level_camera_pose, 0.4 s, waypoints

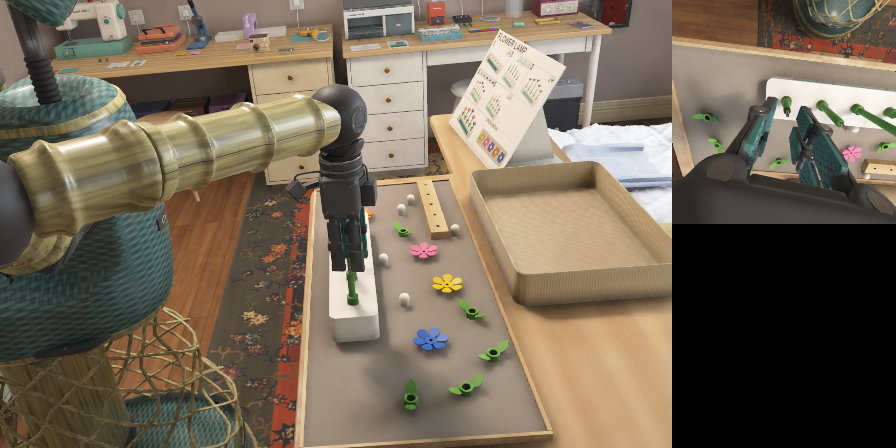R -25 515 821, 0 100 0, 18 0 98, 28. Base. Camera 673, -4 49 87, 100 9 0
R494629455500600500518500598028 B500500500

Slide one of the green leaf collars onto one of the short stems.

R496626449500600500548500588028
